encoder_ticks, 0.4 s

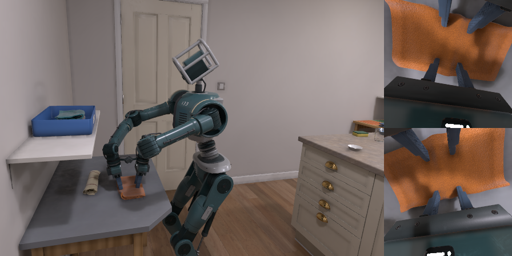R joints 74 7 -103 67 92 -75 -120, 447 0 780, -20 1 -98, 0 100 1, 41. L joints 73 14 -110 106 54 -75 103, 358 0 780, 21 0 -98, 1 -100 0, 41. Torso joints 401. Base. Camera 514 1330 1426, -32 -92 -24, -95 32 4
2892,2125,875,2811,3093,1190,685,41,2877,2205,798,3254,2661,1197,3216,41,401,0,0,2048

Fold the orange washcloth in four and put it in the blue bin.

2889,2128,877,2811,3093,1195,681,34,2875,2204,796,3251,2659,1199,3216,34,401,0,0,2048
